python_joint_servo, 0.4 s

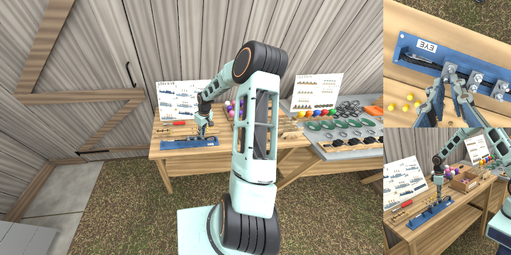R joints 16 43 21 100 -22 40 -18, 541 -6 80, 1 0 -100, -56 83 -1, 13. Torso joints 438. Base. Camera -1 125 725, 68 -8 -73, -12 -99 0
arm.servo_j([0.287, 0.754, 0.368, 1.746, -0.391, 0.705, -0.306])
arm.gripper.move(0.013)
torso.move(0.438)
base.move(0.000, 0.000, 0.000)

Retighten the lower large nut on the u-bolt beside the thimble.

arm.servo_j([0.217, 0.738, 0.261, 1.743, -0.271, 0.684, 0.039])
arm.gripper.move(0.000)
